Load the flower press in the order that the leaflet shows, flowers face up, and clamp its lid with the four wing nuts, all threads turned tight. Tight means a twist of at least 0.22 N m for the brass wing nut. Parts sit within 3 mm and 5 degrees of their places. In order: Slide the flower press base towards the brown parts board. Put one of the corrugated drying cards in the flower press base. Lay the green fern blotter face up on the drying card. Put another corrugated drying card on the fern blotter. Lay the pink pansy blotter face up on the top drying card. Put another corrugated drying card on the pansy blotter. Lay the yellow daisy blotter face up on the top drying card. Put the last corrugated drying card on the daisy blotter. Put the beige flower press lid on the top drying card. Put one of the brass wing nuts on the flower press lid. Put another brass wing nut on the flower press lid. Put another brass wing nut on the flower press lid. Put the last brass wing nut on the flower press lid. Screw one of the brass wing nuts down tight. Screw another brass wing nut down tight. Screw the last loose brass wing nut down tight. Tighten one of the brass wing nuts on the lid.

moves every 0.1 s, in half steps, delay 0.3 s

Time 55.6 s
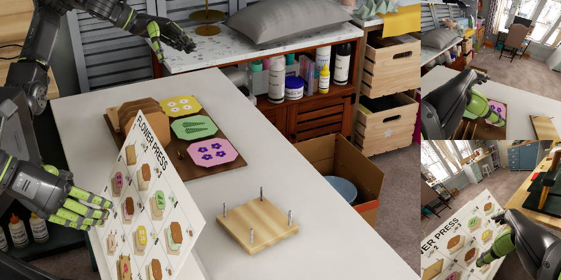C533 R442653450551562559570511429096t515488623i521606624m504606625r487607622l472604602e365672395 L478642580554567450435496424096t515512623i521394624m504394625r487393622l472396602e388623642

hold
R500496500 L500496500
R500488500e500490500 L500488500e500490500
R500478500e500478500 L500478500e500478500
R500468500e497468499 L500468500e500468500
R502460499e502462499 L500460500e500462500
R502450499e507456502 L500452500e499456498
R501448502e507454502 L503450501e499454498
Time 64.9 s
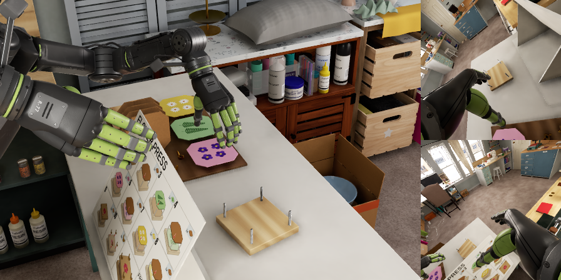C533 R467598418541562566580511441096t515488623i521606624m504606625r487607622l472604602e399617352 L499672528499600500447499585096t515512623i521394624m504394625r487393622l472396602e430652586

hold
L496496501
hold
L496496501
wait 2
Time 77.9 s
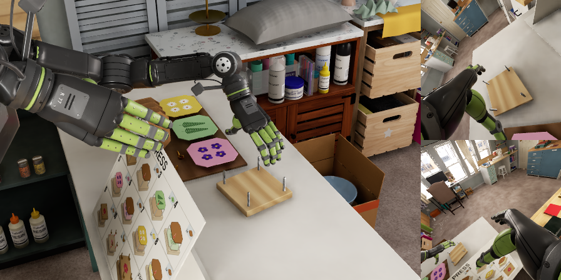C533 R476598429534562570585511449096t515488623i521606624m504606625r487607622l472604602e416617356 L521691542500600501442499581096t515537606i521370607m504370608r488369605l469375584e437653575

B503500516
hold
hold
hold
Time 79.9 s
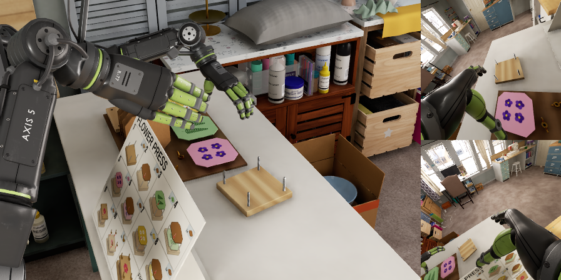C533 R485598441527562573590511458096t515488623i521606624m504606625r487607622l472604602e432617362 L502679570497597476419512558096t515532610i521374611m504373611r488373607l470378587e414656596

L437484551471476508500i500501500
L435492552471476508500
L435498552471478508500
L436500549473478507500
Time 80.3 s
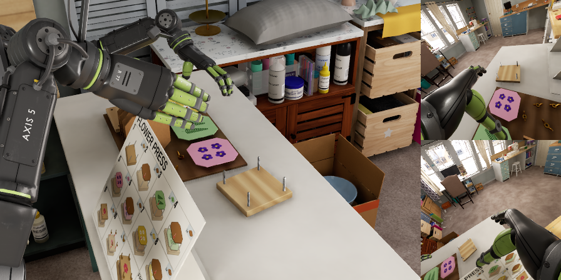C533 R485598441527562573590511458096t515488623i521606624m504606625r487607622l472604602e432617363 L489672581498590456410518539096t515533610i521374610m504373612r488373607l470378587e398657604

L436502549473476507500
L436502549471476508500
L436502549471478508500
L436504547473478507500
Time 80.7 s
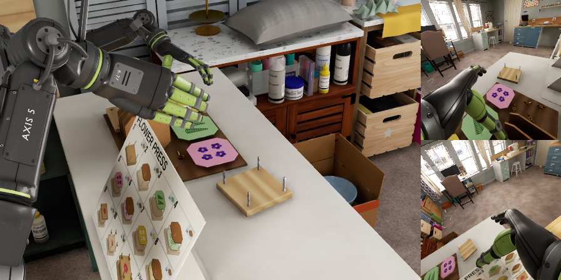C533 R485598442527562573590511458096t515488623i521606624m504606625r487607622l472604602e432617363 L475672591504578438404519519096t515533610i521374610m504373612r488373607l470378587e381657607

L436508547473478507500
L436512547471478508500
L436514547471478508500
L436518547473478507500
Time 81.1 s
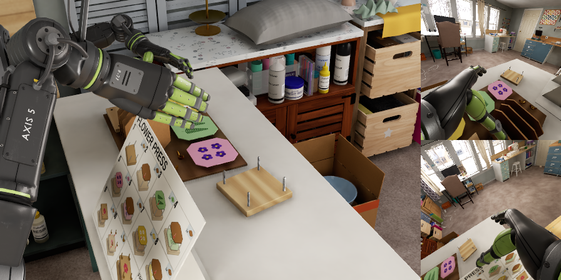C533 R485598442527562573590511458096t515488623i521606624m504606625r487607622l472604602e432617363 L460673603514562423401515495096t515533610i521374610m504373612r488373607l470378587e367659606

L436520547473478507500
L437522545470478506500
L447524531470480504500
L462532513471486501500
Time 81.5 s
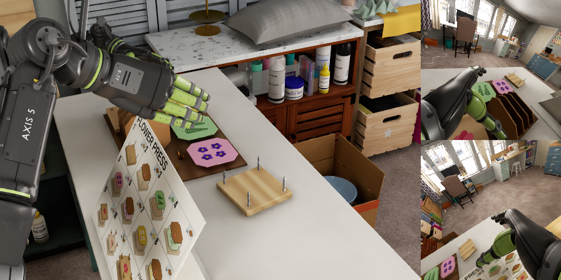C533 R485598442527562573590511458096t515488623i521606624m504606625r487607622l472604602e432617363 L448676613523548415403508478096t515533610i521374610m504373612r488373607l470378587e356662602

L482540489470492498500
L499544471468494494500
L510544461470498491500
L512538460474500492500
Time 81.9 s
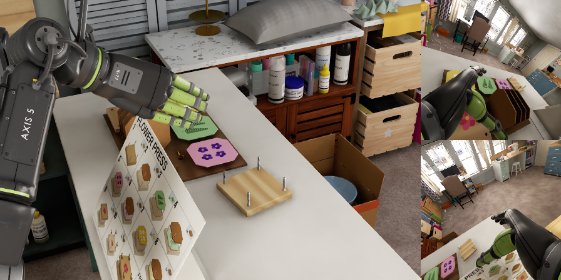C533 R485598442527563573590511458096t515488623i521606624m504606625r487607622l472604602e432617363 L440683616533528410406501466096t515533610i521374610m504373612r488373607l470378587e352668596

L511526469483500493500
L506516481490500495500
L503508490
hold
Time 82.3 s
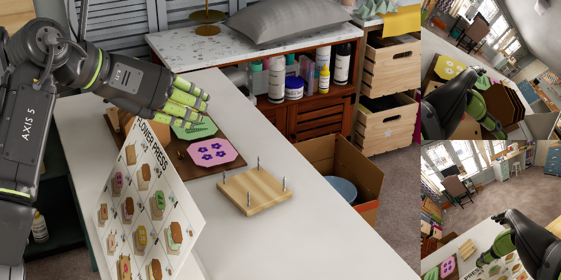C533 R485598442527563573590511458096t515488623i521606624m504606625r487607622l472604602e432617363 L442690608535508407407500464096t515533610i521374610m504373612r488373607l470378587e355676589

hold
hold
hold
hold
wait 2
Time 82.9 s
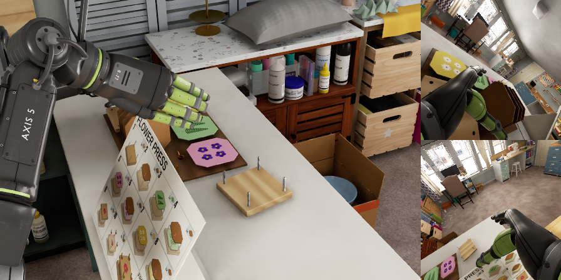C533 R485598442527562573590511458096t515488623i521606624m504606625r487607622l472604602e432617363 L443691607535506407407500464096t515533610i521374610m504373612r488373607l470378587e356677588

L502500489
L506504479498500501500
L509506465498502501500e492506488
L512508456e490508484
L512506456
L511504463
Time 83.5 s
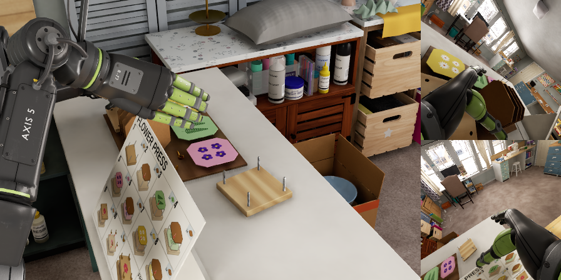C533 R485598442527563573590511458096t515488623i521606624m504606625r487607622l472604602e432617363 L444692603535506406406500465096t515533610i521374610m504373612r488373607l470378587e355678586

L507500477
L504498488
L503498495
L499498498
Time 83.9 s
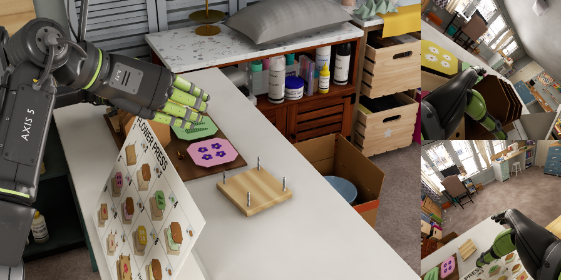C533 R485598441527562573590511458096t515488623i521606624m504606625r487607622l472604602e432617363 L447693595535506406406500465096t515533610i521374610m504373612r488373607l470378587e353680583

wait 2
Lt500497503i500505505m500507505r500505505l501506506
Lt500490507i500511509m500513509r500511509l502511510
Lt500488508i500513509m500513509r500512509l501510510
L498498501i500508505m500505504r500506504l501504504
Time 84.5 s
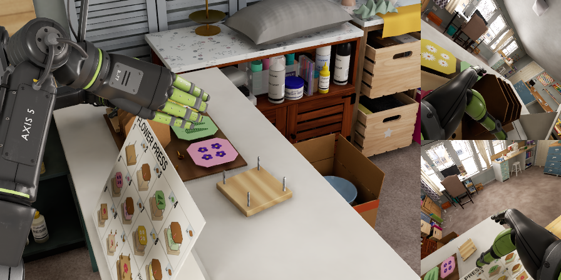C533 R485598442527562573590511458096t515488623i521606624m504606625r487607622l472604602e432617363 L447693595535506406406500465096t515532611i521375611m504374613r488374609l471379588e353680582

L499498503t501498502i500502501m500504503r500506503l500504503
L499500503t501504497i500504502m500500499r500501500l500505504
Lt500503497i500506502m500501499
L498498501t499499499i500506503m500502501l500503502
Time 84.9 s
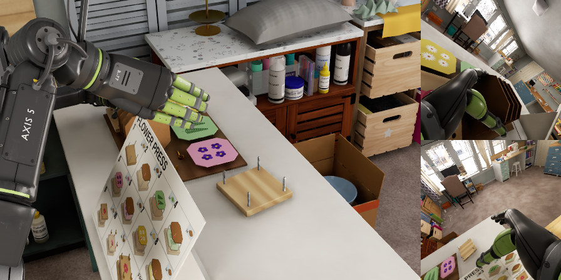C533 R485598442527562573590511458096t515488623i521606624m504606625r487607622l472604602e432617363 L447693595535506406406500465096t515525617i521383618m504385621r488384616l472388597e353680583

Lt500495502i500506503m500504502l500504503
L498498501500502500500m500503502
Li499506503m500502501
hold
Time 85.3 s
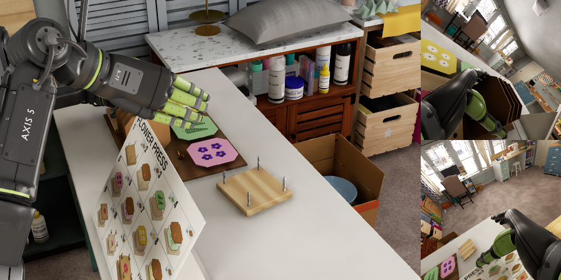C533 R485598442527562573590511458096t515488623i521606624m504606625r487607622l472604602e432617363 L447693595535506406406500465096t515527614i521388620m504387621r488385617l472394601e353680583

L499496498t499499500
L501488497
L501476497502500499500
L498462501506500500500
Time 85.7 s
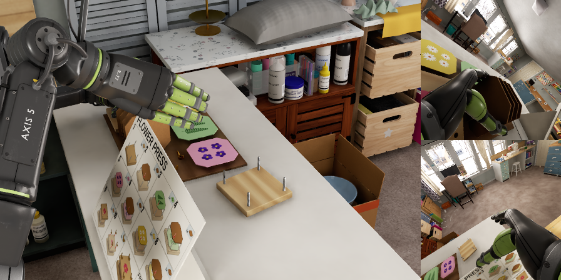C533 R485598442527562573590511458096t515488623i521606624m504606625r487607622l472604602e432617363 L447693596534506406406500466096t516524616i521386620m504388622r488385616l472396602e354680583

L496452508511500502500
L493452517519500506500
L490456527524500509500
L489462531529500511500
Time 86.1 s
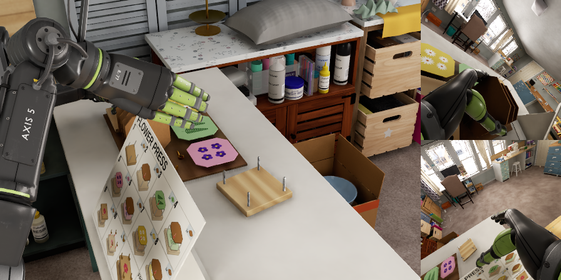C533 R485598442527562573590511458096t515488623i521606624m504606625r487607622l472604602e432617363 L446688596534509406406501466096t515524615i521386621m504388622r488385616l472396603e351677585

L493466530533500510500
L507470521534504507500e494458540
L527474510531508504500
L552480493528514501500
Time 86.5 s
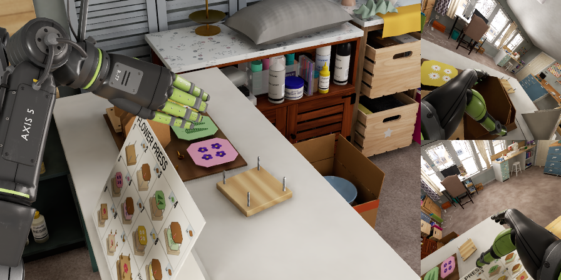C533 R485598442527562573590511458096t515488623i521606624m504606625r487607622l472604602e432617363 L445679602533532411406501466096t515524615i521387621m504388622r488385616l472396603e347669592

L575482477526518495500
L590486467523520494500t499500500i501507502
L595486464523522492500
L597486461523522492500
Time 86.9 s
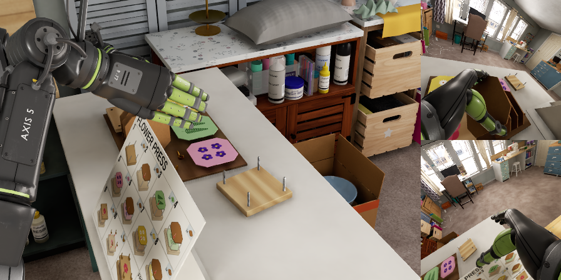C533 R485598442527563573590511458096t515488623i521606624m504606625r487607622l472604602e432617363 L452676602525549417404505474096t515524615i521387621m504388622r488385616l472396603e355663601

L596486459523522492500
L591486457523524492500
L585488450522524490500
L571490442524524490500
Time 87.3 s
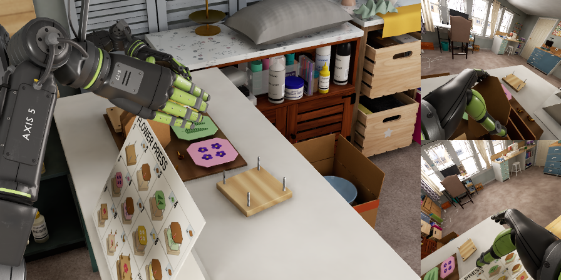C533 R485598442527563573590511458096t515488623i521606624m504606625r487607622l472604602e432617363 L473674595514562423401513492096t515525615i522388621m504389623r488385616l472396603e376660606

L559492436524524490500t501499500i499505502
L551494432525524492500
L546494430525526492500
L544494430524526490500
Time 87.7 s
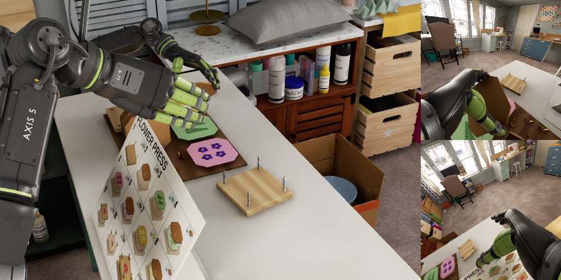C533 R485598442527563573590511458096t515488623i521606624m504606625r487607622l472604602e432617363 L490672584505573432403519513096t515525615i522388621m504389623r488385616l472396603e395659603

L544496430524526490500
L544496430525526492500
L544498430525526492500
L539504428524526490500
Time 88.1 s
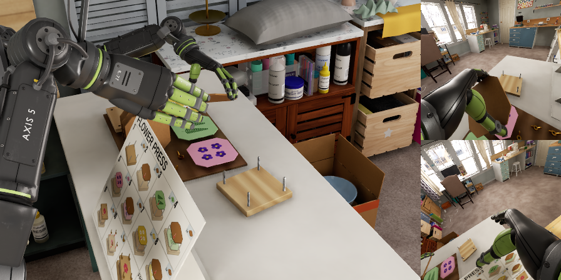C533 R485598442527563573590511458096t515488623i521606624m504606625r487607622l472604602e432617363 L500672570498584446409521536096t516525615i521388621m504389623r488385616l472396603e410658597

L534512427524526490500
L527524425525526492500e548488461
L522536423525526492500e543492458
L521546423524526490500t498499500i501505502
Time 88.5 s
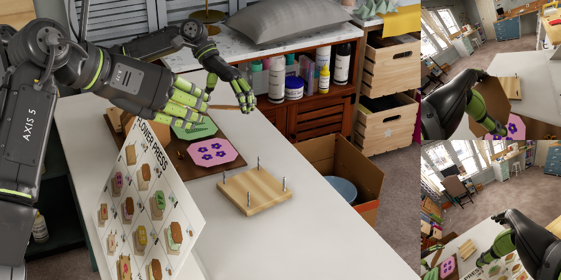C533 R485598441527563573590511458096t515488623i521606624m504606625r487607622l472604602e432617363 L509674555495593463419518556096t516525615i521388621m504389623r488385616l472396603e423655589

L520548421524526490500
L516552423524526490500
L516552429522524490500
L512550443519520494500
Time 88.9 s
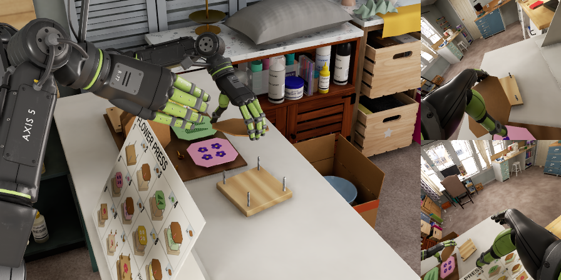C533 R485598441527562573590511458096t515488623i521606624m504606625r487607622l472604602e432617362 L515682538496598482433510574096t515525615i522388621m504389623r488385616l472396603e432654579

L507544458513514496500
L502536476507508496500t501500500i499506502m499502500
L499524490503504497500
L497510499
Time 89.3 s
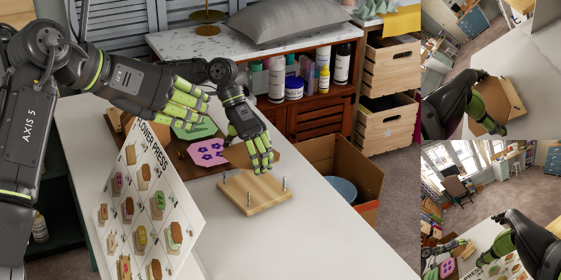C533 R485598441527562573590511458096t515488623i521606624m504606625r487607622l472604602e432617362 L519695523499600499448501585096t515525615i522387620m504388623r488385616l472396603e438655568

hold
hold
hold
Lt498500501m501502501
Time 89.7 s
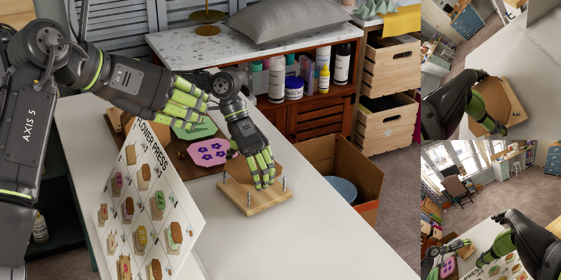C533 R485598441527562573590511458096t515488623i521606624m504606625r487607622l472604602e432617363 L519699522500600500449500586096t516525615i521388620m503389622r488385616l472396603e438656566

hold
L497498503
hold
hold
hold
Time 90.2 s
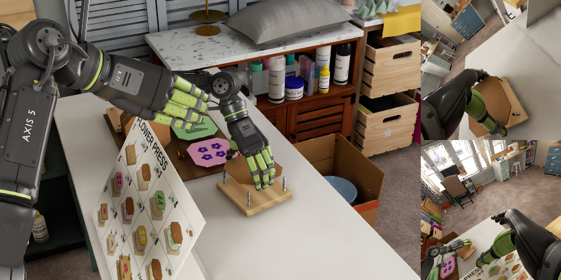C533 R485598441527562573590511458096t515488623i521606624m504606625r487607622l472604602e432617362 L519699522500600500449500586096t515526615i521388621m504389623r488385616l472396603e438656567

L498500501t501498500i500505502m499501500
L499504498501500497500
L501514496503498497500
L501522496503498497500
L497530499501498497500
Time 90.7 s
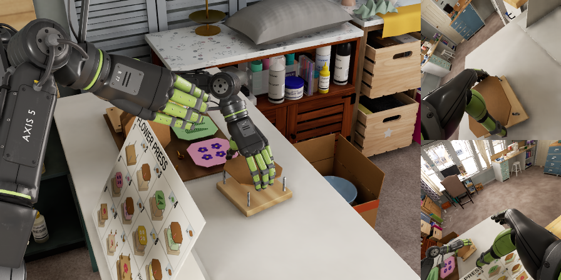C533 R485598441527562573590511458096t515488623i521606624m504606625r487607622l472604602e432617363 L519699522501600501449500586096t516525615i521388621m504389623r488385616l472396603e437656566

L496534501
L499530503
L499522503
L498514501
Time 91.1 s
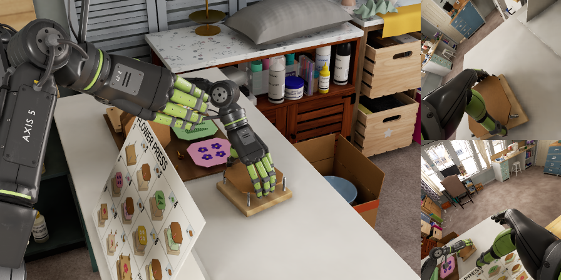C533 R485598441527562573590511458096t515488623i521606624m504606625r487607622l472604602e432617363 L520706521502600502448500585096t516525615i521388621m504389623r488385616l472396603e436658565

L496508501
Lt498499500m501501500
hold
L498498501
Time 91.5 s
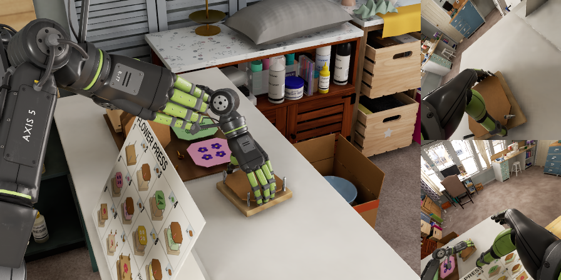C533 R485598441527562573590511458096t515488623i521606624m504606625r487607622l472604602e432617363 L520710521502600502448500585096t516525615i521388621m504389623r488385616l472396603e436659564

hold
Li500504502
L498500501t500500501i500501501m500501500
L498500501499500498500t500501499i500499499m500499499r500499499l500499499
L498502501t499503498i500498498m500497498r500496498l500497498
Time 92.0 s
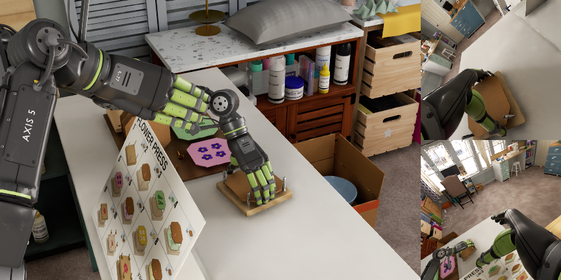C533 R485598441527562573590511458096t515488623i521606624m504606625r487607622l472604602e432617363 L520710521502600502448500585096t515525615i522388621m505389622r488385616l472396603e436659564

L496502501t498505497i500497497m500495497r500495497l500495497
Lt499505497r500496497
Lt501503498i500497498m500497498l500497498
Lt501498501i500496497m500495497r500498499l501494495
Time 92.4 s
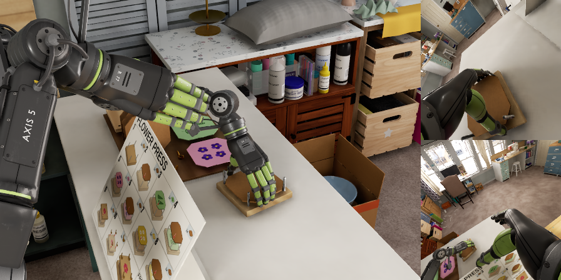C533 R485598441527562573590511458096t515488623i521606624m504606625r487607622l472604602e432617363 L520711521503600502448500585096t514525615i522385619m505386621r488383615l472394601e436660564

L499498503t501497502i499496498
hold
L498498501l499496497
L498496501l499496497
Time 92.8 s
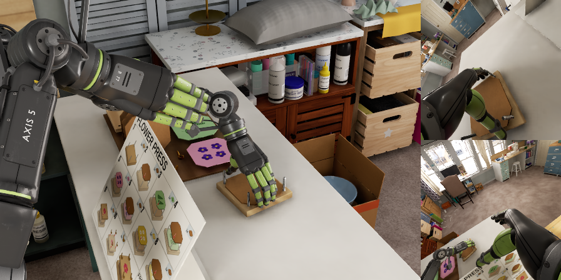C533 R485598441527562573590511458096t515488623i521606624m504606625r487607622l472604602e432617363 L520711521503600502448500585096t514529613i522381616m504381617r487379613l472389597e436660564

L498486501l499496496
L496472501t500501500l499497497
L497450503500498500500
L496434506
